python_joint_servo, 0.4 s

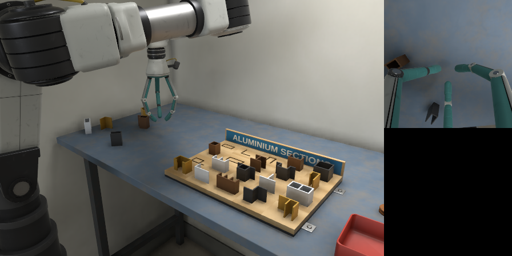R joints 103 14 -101 88 -82 81 17, 504 76 876, 1 0 -100, -56 -83 0, 32, tips 0 -22 200, 19 11 200, -20 12 199. Torso joints 285. Base. Camera -139 -729 1217, 66 67 -35, 71 -71 -2
arm.servo_j([1.801, 0.248, -1.768, 1.537, -1.439, 1.416, 0.292])
arm.gripper.move(0.032)
arm.move_thumb(0.000, -0.022, 0.200)
arm.move_index(0.019, 0.011, 0.200)
arm.move_middle(-0.020, 0.012, 0.199)
torso.move(0.285)
base.move(0.000, 0.000, 0.000)

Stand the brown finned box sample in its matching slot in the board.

arm.servo_j([1.768, -0.028, -1.744, 1.221, -1.414, 1.440, 0.270])
arm.move_thumb(0.000, -0.022, 0.199)
arm.move_middle(-0.021, 0.012, 0.199)
